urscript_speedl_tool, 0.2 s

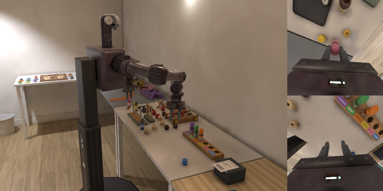R 205 620 1475, 0 100 0, 90 0 -44, 40. L -139 722 2210, 0 100 0, -76 1 -65, 28. Base. Camera 809, 0 30 95, 100 0 0

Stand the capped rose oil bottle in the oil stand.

speedl(in_tool([0.000, 0.000, 0.000, 0.00, 0.00, 0.00]), a=5) # right
rq_move(163) # right
speedl(in_tool([0.001, -0.001, -0.009, 0.00, 0.00, 0.00]), a=5) # left
rq_move(255) # left
set_base([0.000, 0.000, 0.00])
